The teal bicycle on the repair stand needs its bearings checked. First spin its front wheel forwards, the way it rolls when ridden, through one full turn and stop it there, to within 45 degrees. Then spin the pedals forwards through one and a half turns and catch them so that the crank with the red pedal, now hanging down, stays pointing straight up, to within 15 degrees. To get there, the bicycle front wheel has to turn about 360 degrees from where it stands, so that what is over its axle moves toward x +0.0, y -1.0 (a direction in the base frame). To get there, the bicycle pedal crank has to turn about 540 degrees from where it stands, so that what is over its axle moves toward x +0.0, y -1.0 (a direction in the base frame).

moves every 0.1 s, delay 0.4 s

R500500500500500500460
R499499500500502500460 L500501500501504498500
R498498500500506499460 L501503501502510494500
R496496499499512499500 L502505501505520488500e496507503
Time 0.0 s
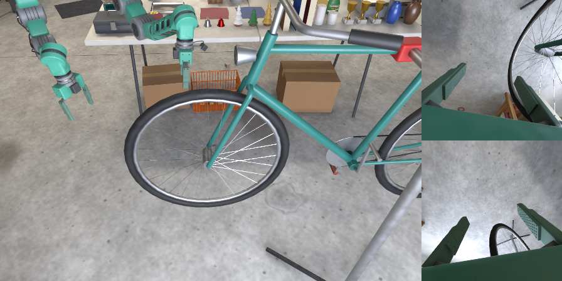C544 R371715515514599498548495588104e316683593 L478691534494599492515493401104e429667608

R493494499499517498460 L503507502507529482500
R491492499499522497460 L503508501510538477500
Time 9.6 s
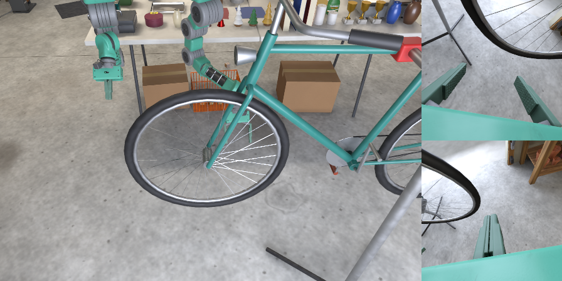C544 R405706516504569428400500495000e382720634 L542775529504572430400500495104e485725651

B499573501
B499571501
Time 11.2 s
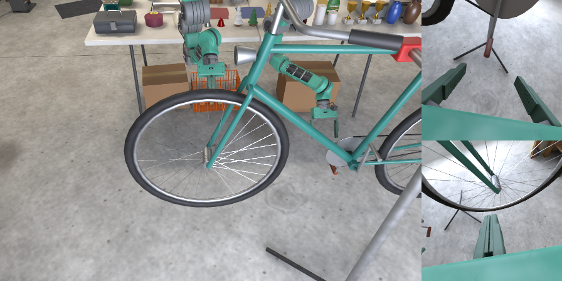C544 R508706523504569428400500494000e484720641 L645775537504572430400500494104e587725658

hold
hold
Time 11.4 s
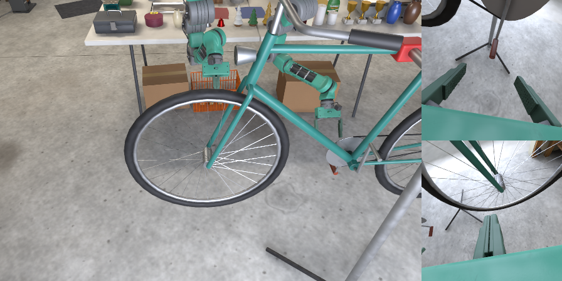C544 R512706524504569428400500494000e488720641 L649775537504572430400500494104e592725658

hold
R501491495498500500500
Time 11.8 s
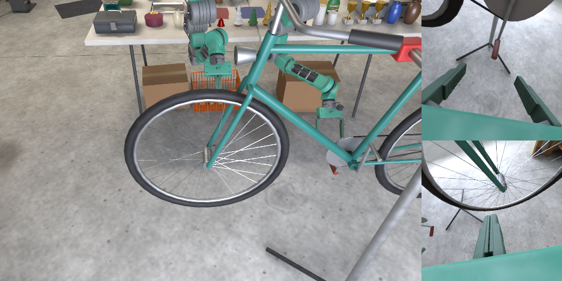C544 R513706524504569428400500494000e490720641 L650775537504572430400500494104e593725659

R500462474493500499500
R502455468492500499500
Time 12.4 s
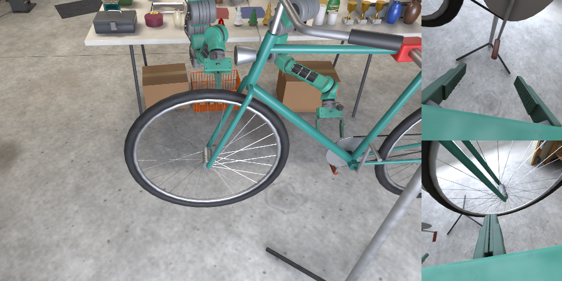C544 R513694516504563423400500494000e494719628 L650775537504572430400500494104e593725659

R508472449490500499500
R508481450491500499500
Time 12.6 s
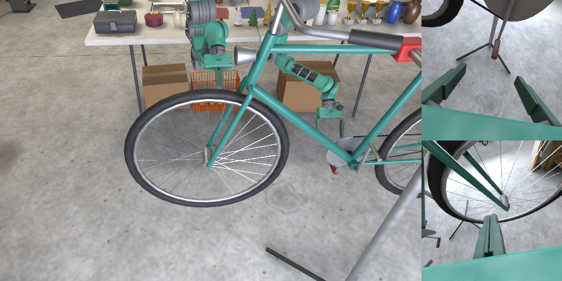C544 R514688511505560420400500494000e495719624 L650775537504572430400500494104e593725659

R507488455492500499500
R504495464493501500500
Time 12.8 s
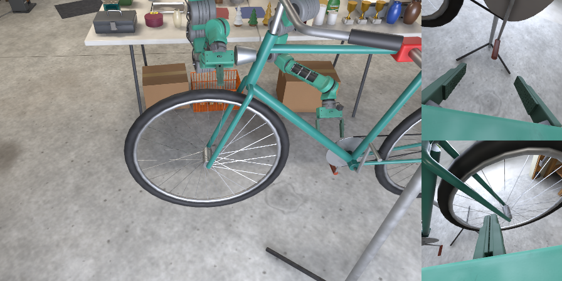C544 R515677500505553415400500494000e498716611 L650775537504572430400500494104e593725659

R502498474494500500500
R502501483
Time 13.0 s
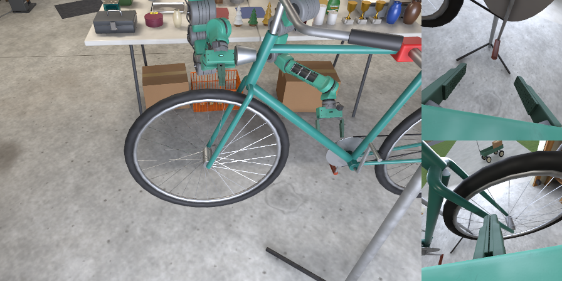C544 R516673493505549413400500494000e499715607 L650775537504572430400500494104e593725659

R501500490498500500500
hold
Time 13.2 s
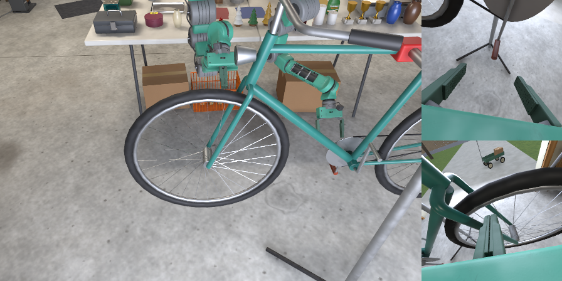C544 R518670482505543410400500495000e501713600 L650775537504572430400500494104e593725659

hold
R500501500
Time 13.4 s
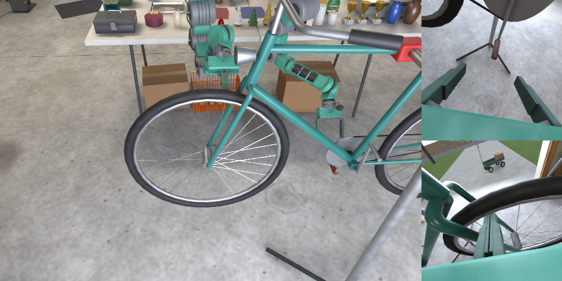C544 R518670478505541409400500495000e501713599 L650775537504572430400500494104e593725659

hold
hold
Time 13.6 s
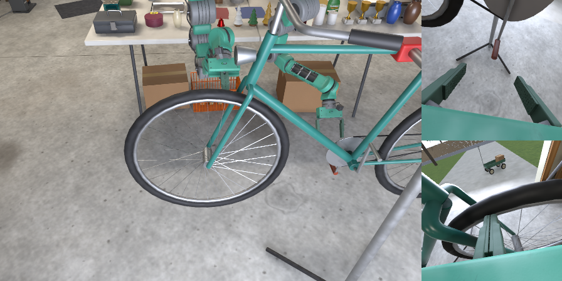C544 R518670476505540408400500495000e501713598 L650775537504572430400500494104e593725659

hold
hold
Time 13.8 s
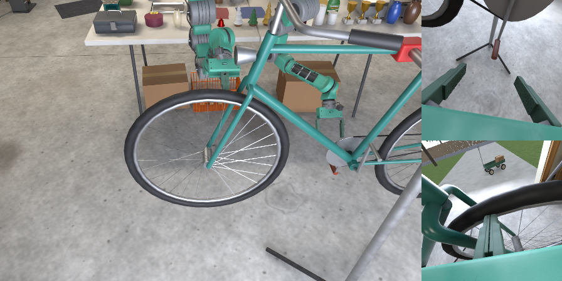C544 R518670476505539408400500495000e501713598 L650775537504572430400500494104e593725659

R500500499
R500500497
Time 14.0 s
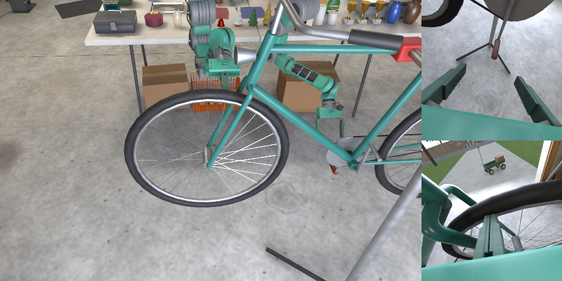C544 R518670476505539408400500495000e501713598 L650775537504572430400500494104e593725659

R500500496
R499499496
R493498496
R485497495
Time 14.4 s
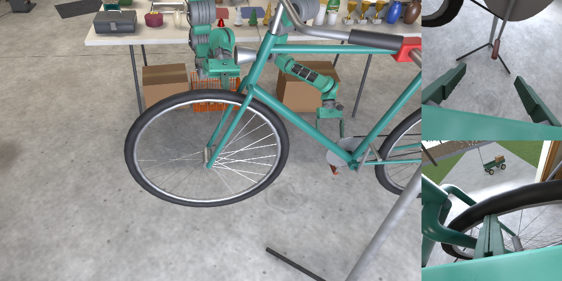C544 R518670476505539408400500495000e501713598 L650775537504572430400500494104e593725659

R475495495
R466495494
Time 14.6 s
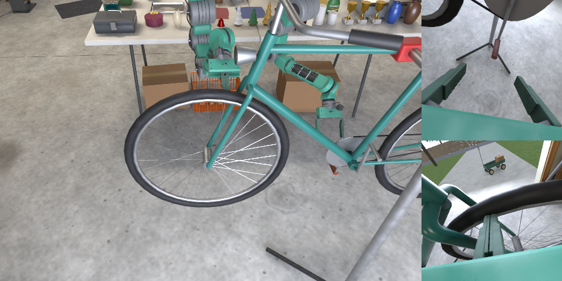C544 R518670475505539408400500495000e501713597 L650775538504572430400500494104e593725659

R457496494501500500500
R449497493
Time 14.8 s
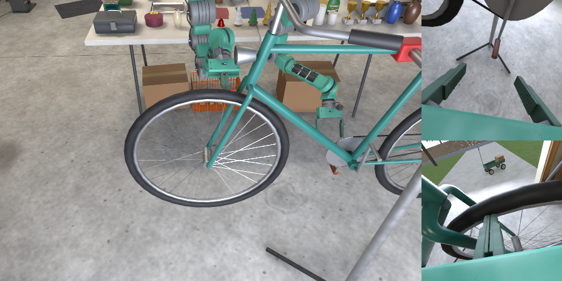C544 R517670475504540408400500495000e500713597 L650775538504572430400500494104e593725659

R442501493502500500500
R438505493502500500500
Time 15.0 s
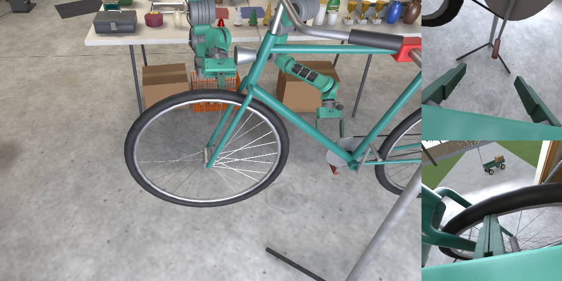C544 R512669475505540408400500495000e499713597 L650775538504572430400500494104e593725659

R436510493502500500500
R436514492502500500500
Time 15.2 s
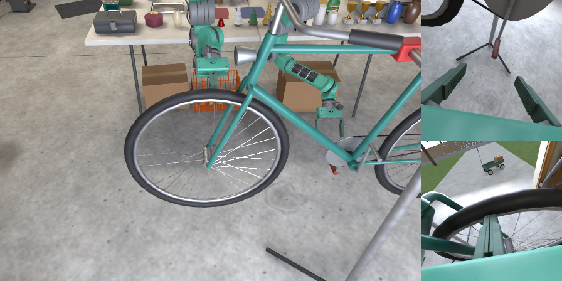C544 R506669475505540408400500495000e497713597 L650775538504572430400500494104e593725659

R439519493503500500500
R440523493503501500500
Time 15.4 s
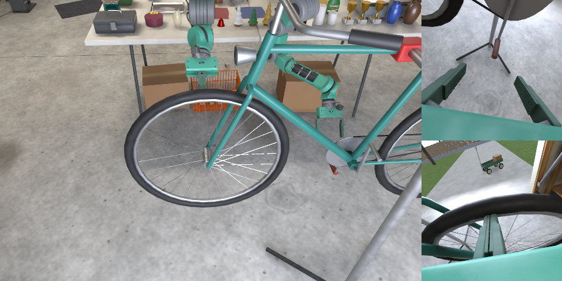C544 R493669474505542409400500495000e492712596 L650775538504572430400500494104e593725659

R442528493503501500500
R444532493503500501500
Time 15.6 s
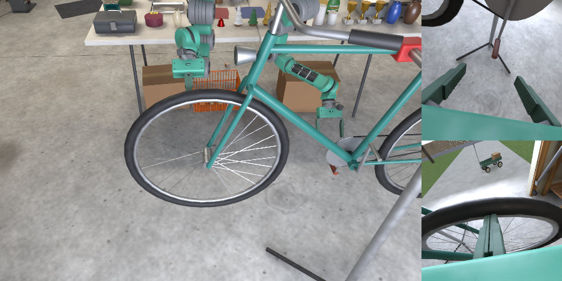C544 R483671474505543410400500495000e490711596 L650775538504572430400500494104e593725659

R447536493504500501500
R450539493504500501500
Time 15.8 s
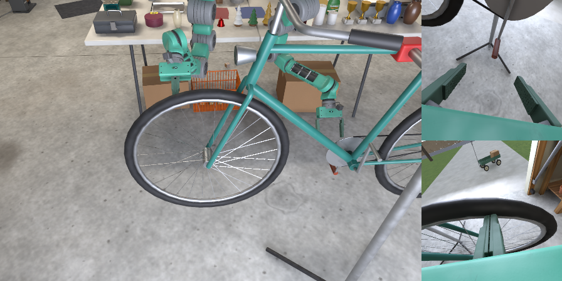C544 R469676473505546411400500494000e485711595 L650775538504572430400500494104e593725659

R453543493504501500500
R457546493504501500500
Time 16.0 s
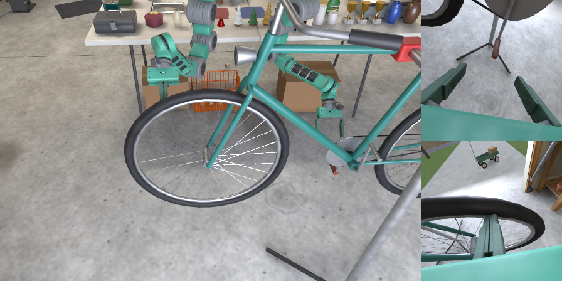C544 R459682473505548412400501495000e482712595 L651775538504572430400500494104e593725659

R462549494504501500500
R466552493504500501500
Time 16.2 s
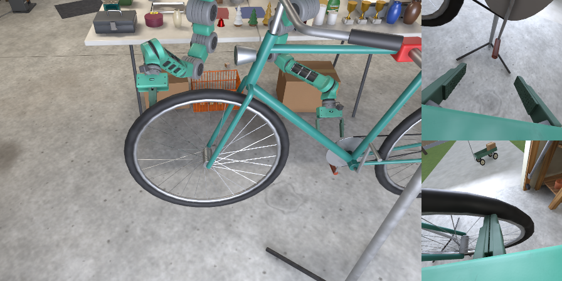C544 R451687473505550414400500494000e481712595 L650775538504572430400500494104e593725659

R471554493505500501500
R475557493505501501500
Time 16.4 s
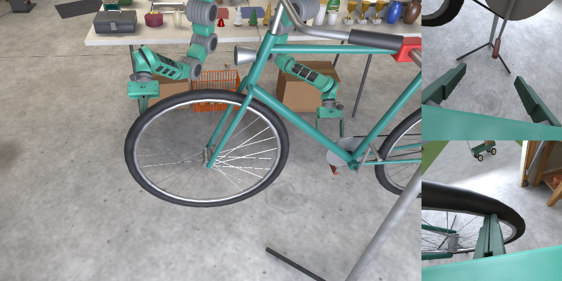C544 R443696472505553415400500494000e479713595 L651775538504572431400500494104e593725659

R480558494505501501500
R485560494504500501500
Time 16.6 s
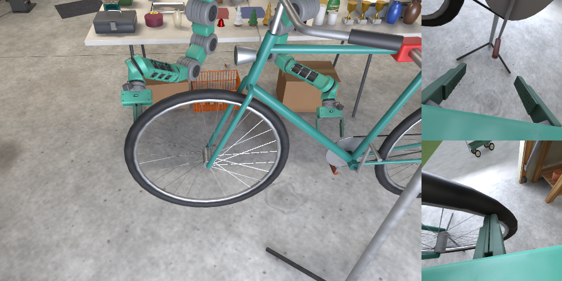C544 R435706472505556417400501495000e477714595 L651775538504572431400500494104e593725659

R490560494504500500500
R495560494504500500500
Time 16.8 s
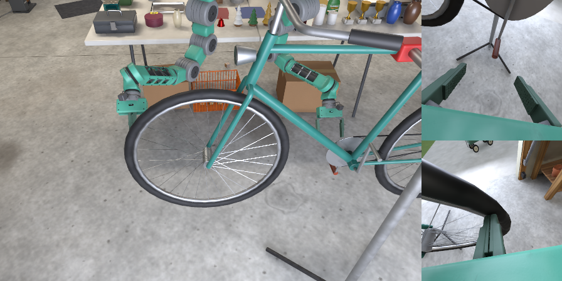C544 R429720472505559420400500494000e475715595 L651775538504572431400500494104e593725659

R501561494505501501500
R506561494505500501500
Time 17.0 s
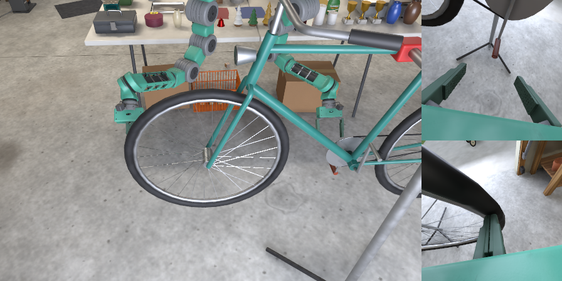C544 R426728472504561421400500495000e475716596 L651775538504572431400500494104e593725659

R512559494504500501500
R517558494503500500500
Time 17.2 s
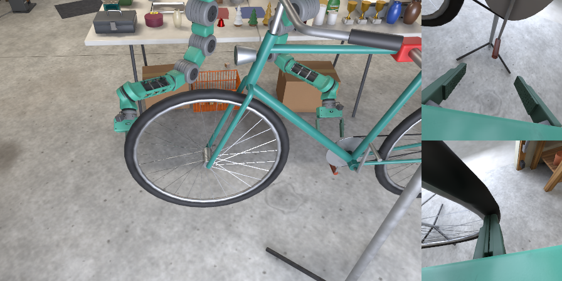C544 R424740472505564423400500494000e475718596 L650775538504572431400500494104e593725659

R522556494503500500500
R527555494503500500500
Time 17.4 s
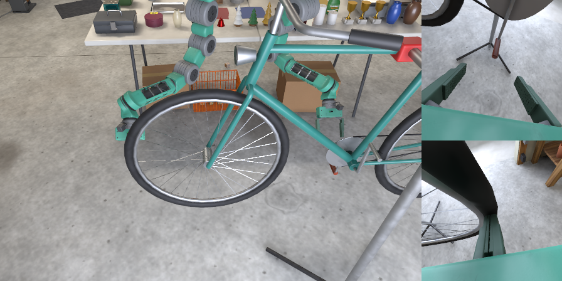C544 R424753472504567426400501495000e475719596 L651775538504572431400500494104e593725659

R532551494503500501500
R537548494502500501500
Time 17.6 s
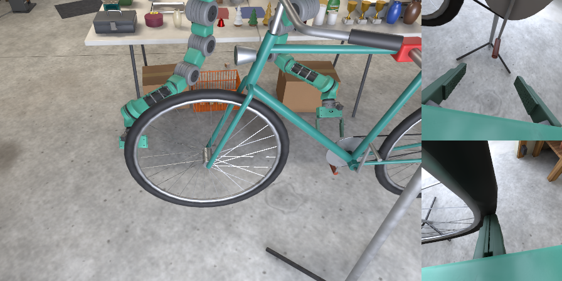C544 R426765473504569428400500495000e476721596 L650775538504572431400500494104e593725659

R539544494502500500500
R540538493
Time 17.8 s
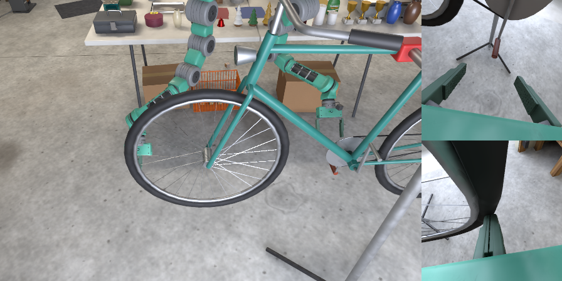C544 R430776473504571430400501495000e477722596 L650775538504572431400500494104e593725659

R537529493500500500500
R533522492500500500500
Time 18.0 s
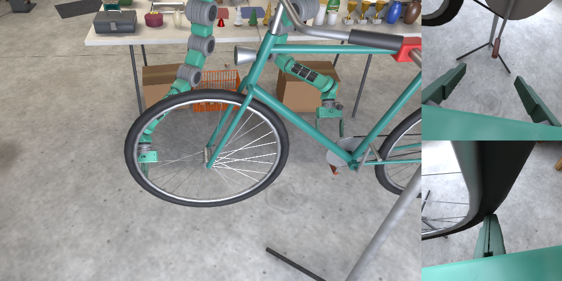C544 R435787473504573432400500495000e479724597 L650775538504572431400500494104e593725659

R526514492
R519508491
